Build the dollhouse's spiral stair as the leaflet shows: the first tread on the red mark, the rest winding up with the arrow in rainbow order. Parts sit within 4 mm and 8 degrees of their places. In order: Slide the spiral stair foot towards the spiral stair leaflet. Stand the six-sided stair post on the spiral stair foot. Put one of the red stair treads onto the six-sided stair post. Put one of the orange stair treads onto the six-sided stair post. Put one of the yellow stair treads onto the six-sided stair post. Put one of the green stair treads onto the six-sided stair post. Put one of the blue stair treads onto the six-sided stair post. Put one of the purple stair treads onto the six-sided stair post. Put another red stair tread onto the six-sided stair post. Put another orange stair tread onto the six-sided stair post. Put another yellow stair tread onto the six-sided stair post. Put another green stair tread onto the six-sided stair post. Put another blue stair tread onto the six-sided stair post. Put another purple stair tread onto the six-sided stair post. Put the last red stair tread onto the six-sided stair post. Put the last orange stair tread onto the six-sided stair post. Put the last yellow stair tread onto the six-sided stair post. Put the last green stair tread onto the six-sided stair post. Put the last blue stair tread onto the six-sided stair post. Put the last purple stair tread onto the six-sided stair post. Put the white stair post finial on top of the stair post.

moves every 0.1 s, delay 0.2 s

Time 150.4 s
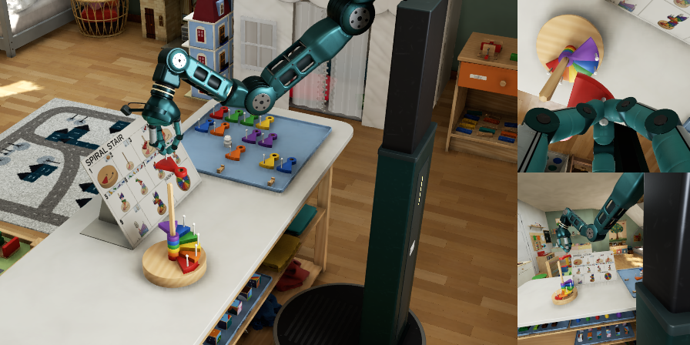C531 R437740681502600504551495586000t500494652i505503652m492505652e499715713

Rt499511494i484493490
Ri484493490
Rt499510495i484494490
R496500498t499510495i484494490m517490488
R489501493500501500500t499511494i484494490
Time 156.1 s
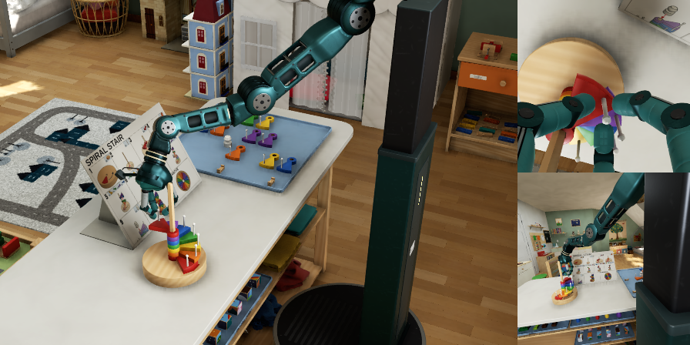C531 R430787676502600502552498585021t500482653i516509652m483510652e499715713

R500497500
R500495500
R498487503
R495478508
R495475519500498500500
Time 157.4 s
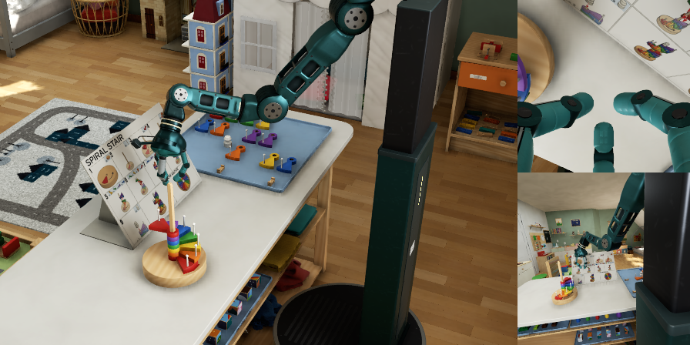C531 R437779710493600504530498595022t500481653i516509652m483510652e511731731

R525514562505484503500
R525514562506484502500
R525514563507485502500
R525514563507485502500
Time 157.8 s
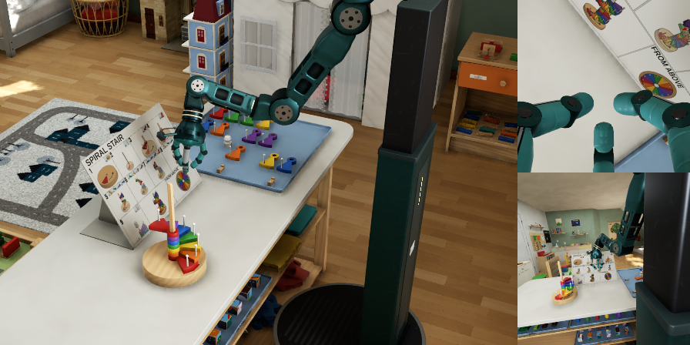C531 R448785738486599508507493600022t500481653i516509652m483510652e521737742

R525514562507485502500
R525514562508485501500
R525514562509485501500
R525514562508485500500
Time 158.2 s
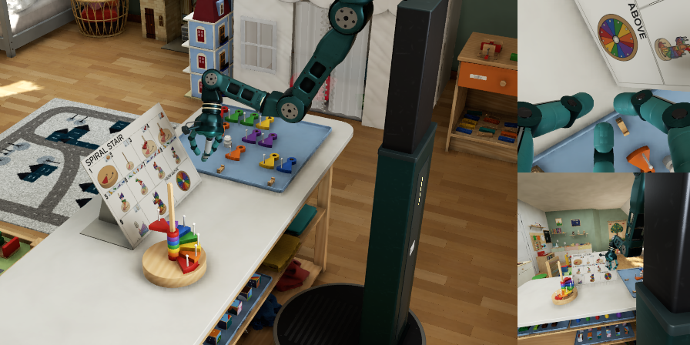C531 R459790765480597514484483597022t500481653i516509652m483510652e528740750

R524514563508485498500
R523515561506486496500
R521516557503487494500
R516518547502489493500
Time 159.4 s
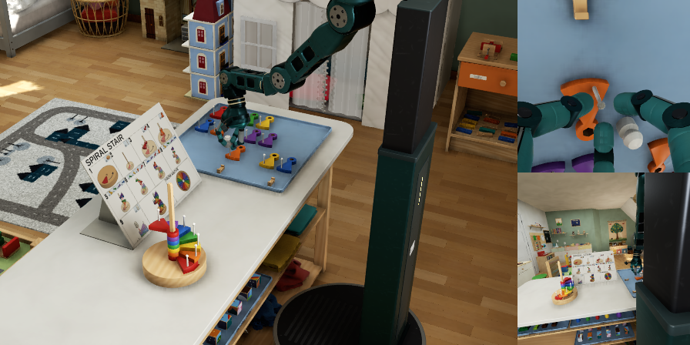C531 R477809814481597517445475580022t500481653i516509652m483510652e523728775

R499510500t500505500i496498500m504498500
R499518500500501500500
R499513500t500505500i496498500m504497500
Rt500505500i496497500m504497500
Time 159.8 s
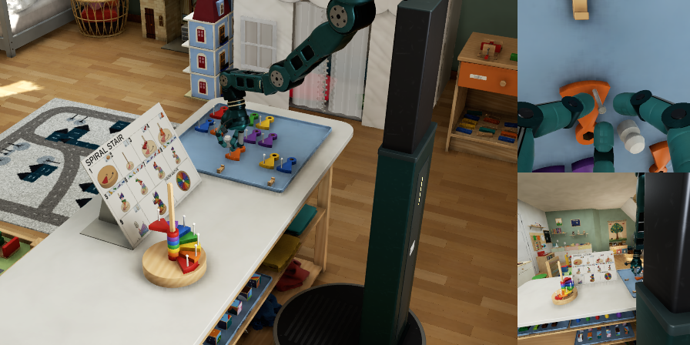C531 R477812815481597517446475580018t500483653i515509653m484509653e523727776

Rt500505500i496498500m504497500
Rt500505500i496497500m505497500
R500495500t500505500i495497500m505497500
R500489501t500505500i495497500m505497500
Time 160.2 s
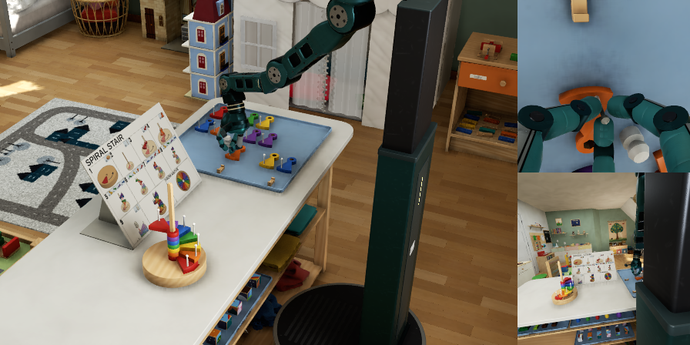C531 R476814815481597518446475580007t500489653i510506653m489506653e521725777

R498479502499500499500t500501500i497498500m501499500
R495470504497500497500t500505497i493496496m507496495
R492463507496500495500t500510494i488493491m514492490
R489461510495500494500t500514492i484491488m518490488
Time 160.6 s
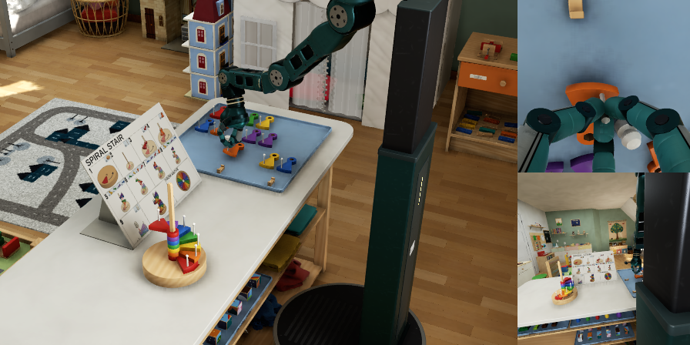C531 R476807815482597516446476581002t500492653i508505654m491505654e522726776

R491469508496500495500t500512493
R494480505497500497500
R498490502
hold
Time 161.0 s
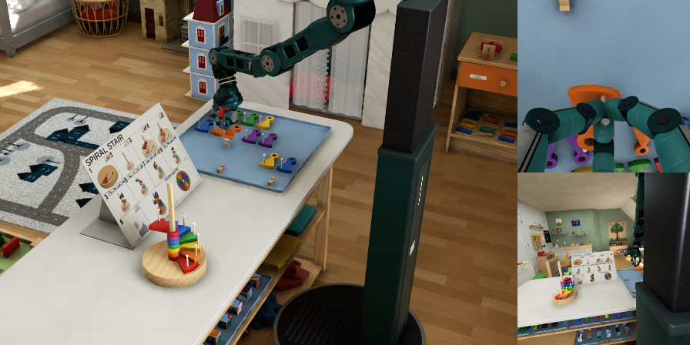C531 R472793818489599510444485582000t500494652i507504652m493504652e515717782

hold
hold
R496497491498502497500
R490494481496506494500
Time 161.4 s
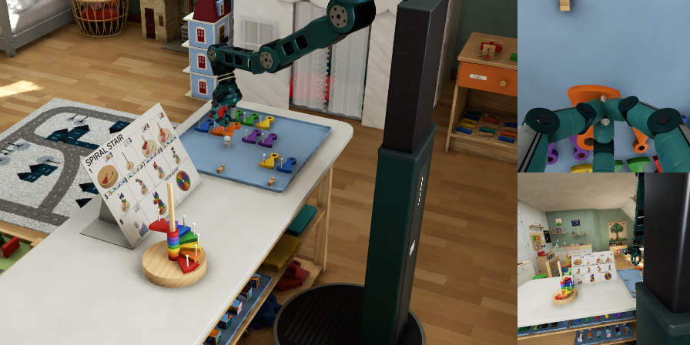C531 R472791819489599510444486582000t500494652i507504652m493504652e514715784

R480489466497512491500
R473486452500516487500
R470484443504518485500
R470483439508519486500
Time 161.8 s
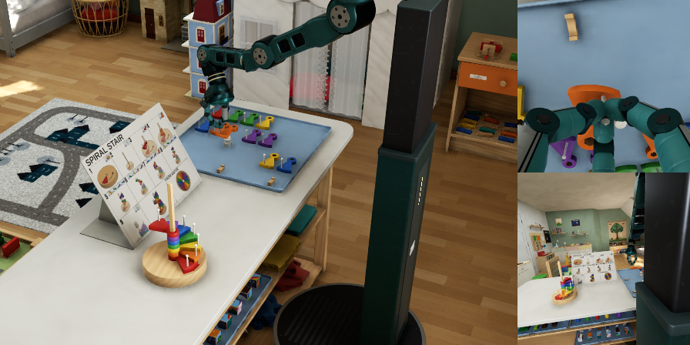C531 R466788808501600507455495589000t500494652i507504652m493504652e509711782

R472481437511518488500
R476479437512516491500
R479477437512515493500
R481475437511514496500
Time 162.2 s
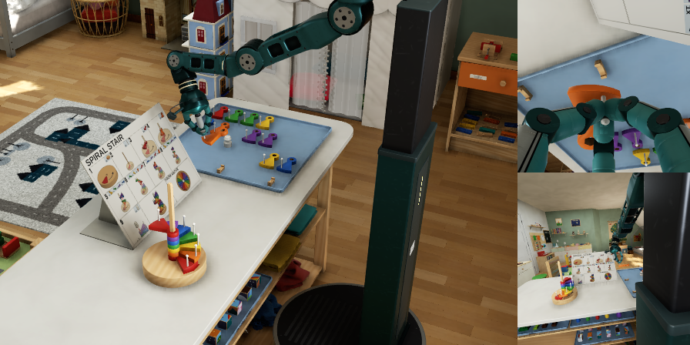C531 R454780781524596517478489597000t500494652i507504652m493504652e497708766

R483472438510513499500
R486470439510512500500
R488468439509512502500
R490466439508512504500
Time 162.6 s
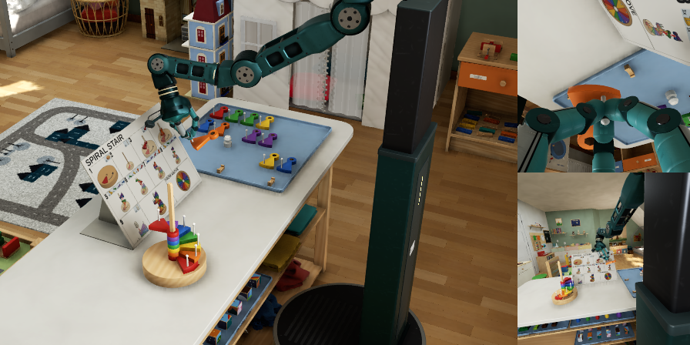C531 R446768754532591527497473596000t500494652i507504652m493504652e493710748

R493466440506512505500
R495466440505513507500
R493467440502514510500
R492468440499514513500
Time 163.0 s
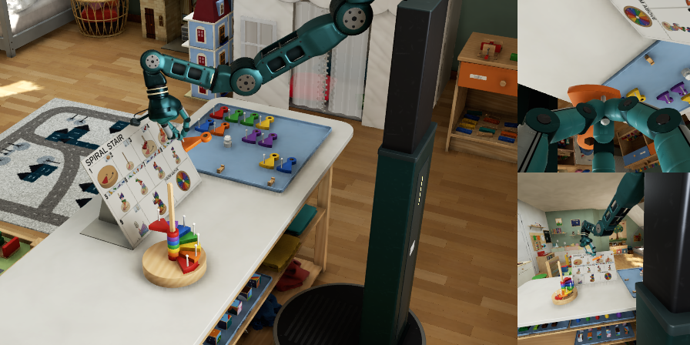C531 R443755730532590531514463592000t500494652i507504652m493504652e491709732

R491469440496515514500
R491469440493515514500
R493469443490513514500
R496470448490511513500
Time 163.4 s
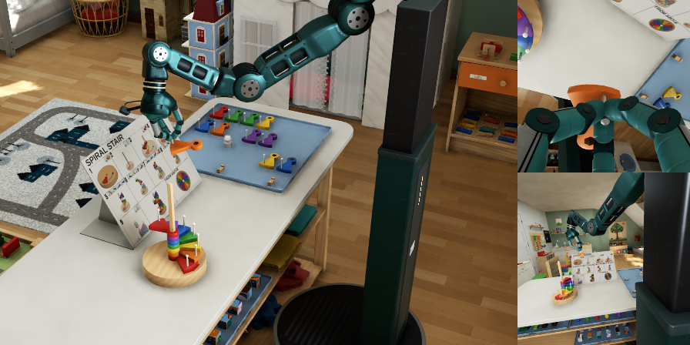C531 R438739700520595522543471586000t500494652i507504652m493504652e492708719

R499477461491508509500i484492490
R500484475494505505500i484493490
R500493488497503502500i484493490
Ri484493490
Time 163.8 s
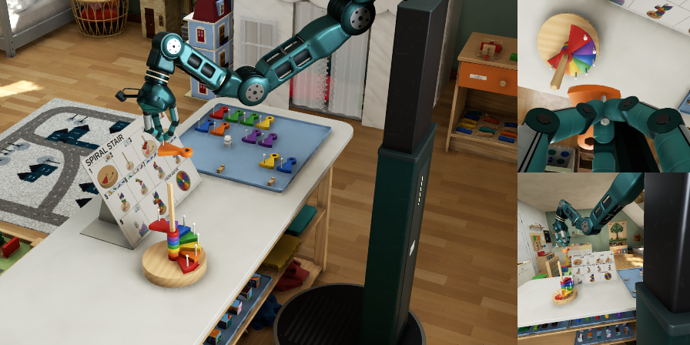C531 R437728679506600507558491581000t500494652i507504652m493504652e494706710

Ri484493490
R500500501i484493490
Ri484493490
Ri484493490
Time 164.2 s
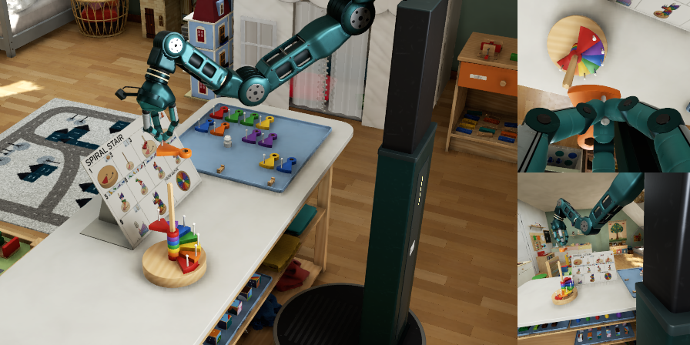C531 R436727677505600506560493580000t500494652i507504652m493504652e494706708

R500502501i484493490
R500509501i484493490e500509501
R500518500i484493490e500518500
R500522500i484493490e500523500
R500522500i484493490e500522500
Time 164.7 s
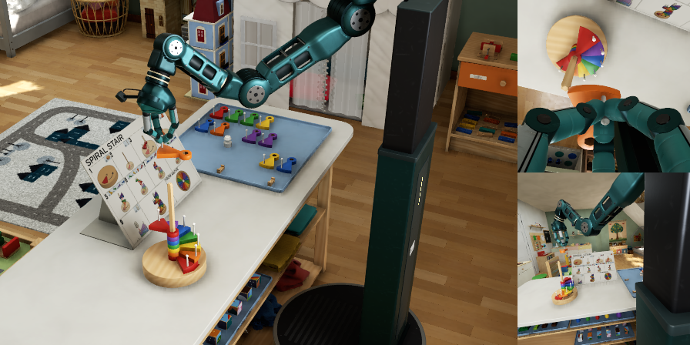C531 R436730678505600506560493580000t500494652i507504652m493504652e494707709

R500519500i484493490e500520500
R500512500i484493490e499513500
Ri484493490
Ri484493490m517490488
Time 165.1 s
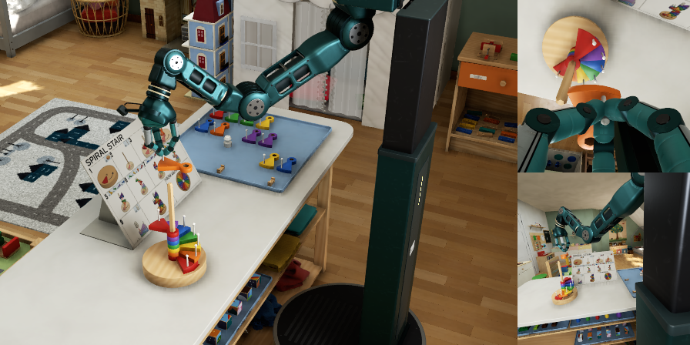C531 R436739677505600506560492580000t500494652i507504652m493504652e494717709

Ri484493490
Ri484493490
Ri484493490
R497500498i484493490m517491489
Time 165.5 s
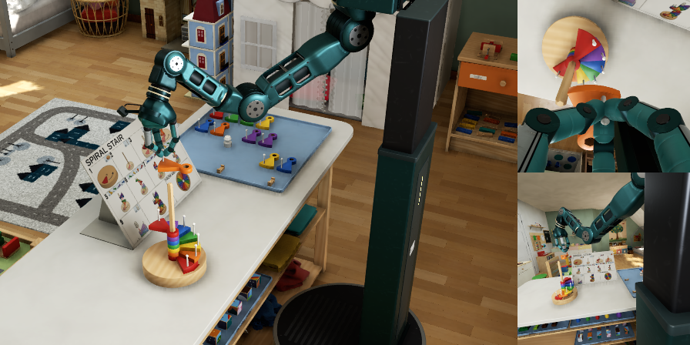C531 R436739677505600506560493580000t500494652i507504652m493504652e494718709

R490500493499501500500i484493490
R484500488i484493490
R480501484499501501500i484493490
R481501485t499511494i484493490
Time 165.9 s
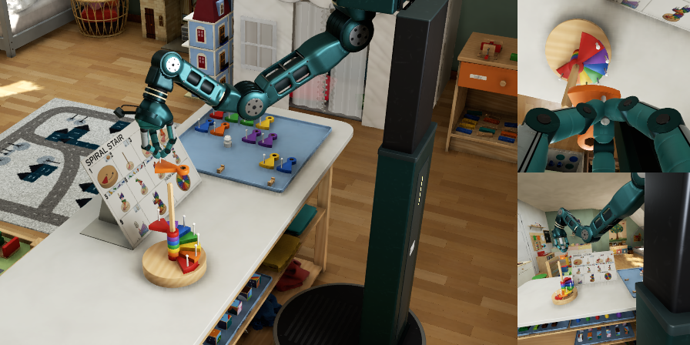C531 R433739675505600505560493579000t500494652i507504652m493504652e493716708

R486501489t499511494i484493490
R491502493t499511494i484494490
R496504497t499511494i484494490
R499506500t499511494i484494490
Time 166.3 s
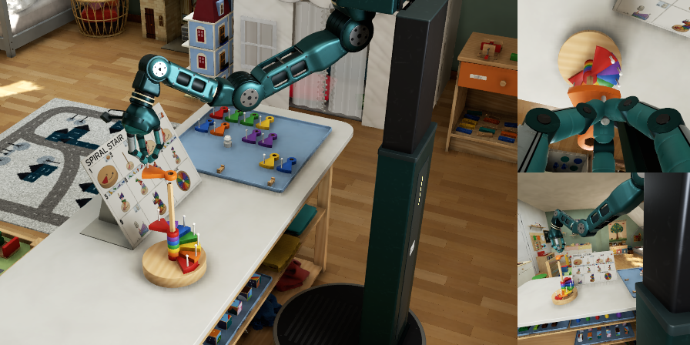C531 R426740670505600505561493579000t500494652i507504652m493504652e490708705

R500508501t499511494i484494490
R500508500t499511494i484494490
R500508500t499511494i484494490
R501510500t499511494i484494490
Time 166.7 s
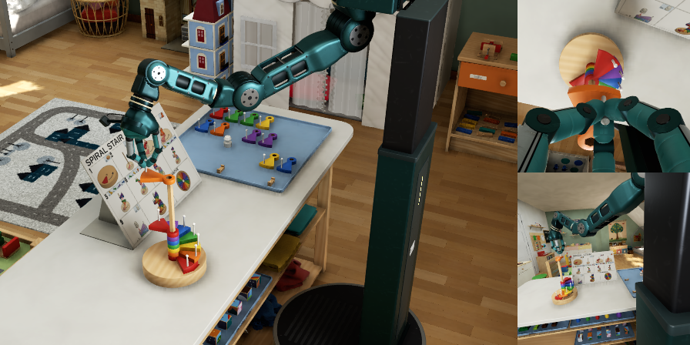C531 R426743669504600504561494579000t500494652i507504652m493504652e490708705

R501511501t499511494i484494490
R500509500t499511494i484494490
R500505500i484494490
Ri484494490
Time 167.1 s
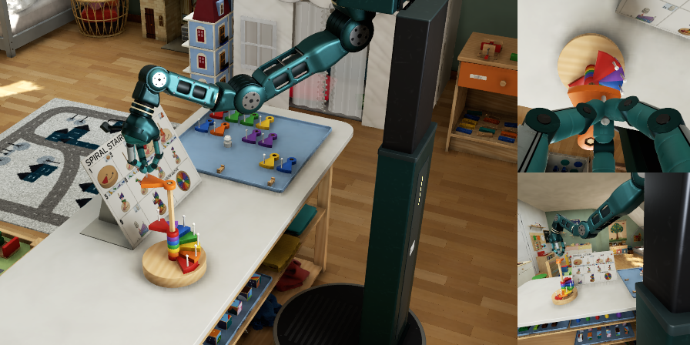C531 R426747669504600504561494579000t500494652i507504652m493504652e491710705

Ri484494490
Ri484494490
R500501500i484494490
R499505500i484494490
R500511500i484494490
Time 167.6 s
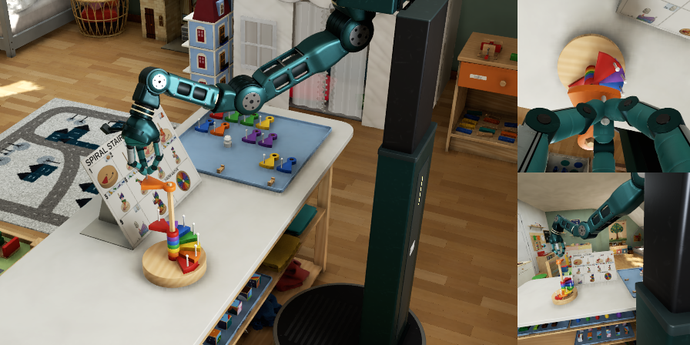C531 R426748669504600504561494579000t500494652i507504652m493504652e491711706

R500518500t499511494i484494490
R500523500499500499500t499511494i484494490
R500525500t499511494i484494490
R500526500t499511494i484494490
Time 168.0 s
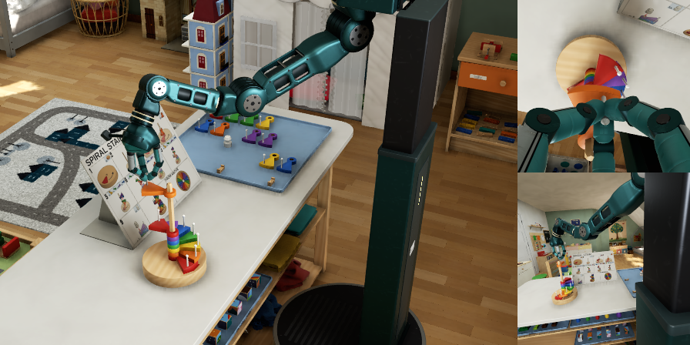C531 R426753669505600504561494579000t500494652i507504652m493504652e492712706

R500527499500499499500t499511494i484494490
R500526499t499511494i484494490
R500525500499500500500t499511494i484494490
R500525500t499511494i484494490
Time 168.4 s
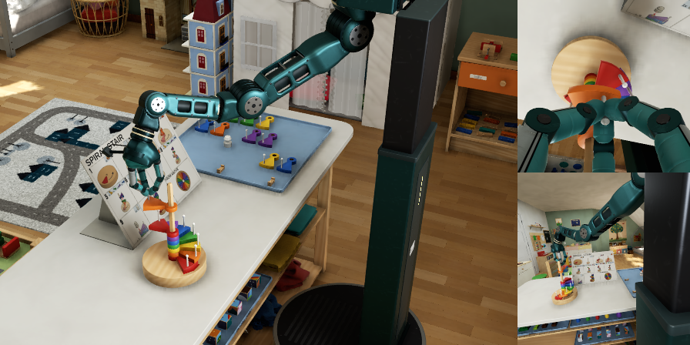C531 R426766669507600504560493580000t500494652i507504652m493504652e493714707

R500523500t499511494i484494490m517491488
R500520500500500499500t499511494i484494490
R500517500t499511494i484494490
R499513500t499511494i483494490m517491489
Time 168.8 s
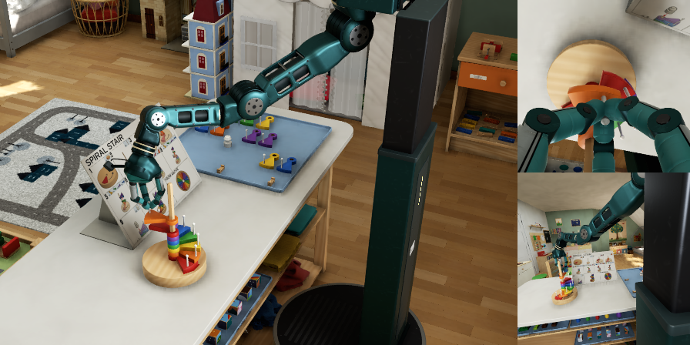C531 R426777669507600503560493579000t500494652i507504652m493504652e493715707

R499511500t499511494i483494490
R499508500t499511494i483494490
R499504500t499511494i483495490
R499502500t499511494i483495490
